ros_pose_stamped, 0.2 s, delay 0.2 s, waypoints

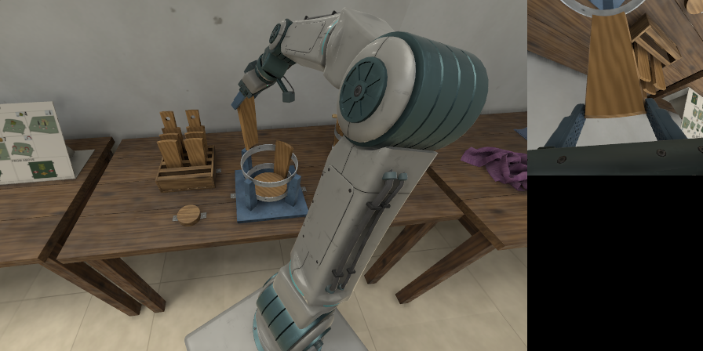R 561 -171 365, 59 23 -77, -36 93 0, 74. Base. Camera -7 108 677, 60 -36 -71, -52 -85 0
pose: {position: {x: 0.5614, y: -0.1713, z: 0.3653}, orientation: {x: -0.170, y: 0.926, z: 0.062, w: 0.330}}
gripper: {position: 0.0737}
base: {forward: 0.0000, left: 0.0000, turn_left: 0.000}

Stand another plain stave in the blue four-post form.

pose: {position: {x: 0.5601, y: -0.1725, z: 0.3010}, orientation: {x: -0.170, y: 0.926, z: 0.062, w: 0.330}}
gripper: {position: 0.0597}
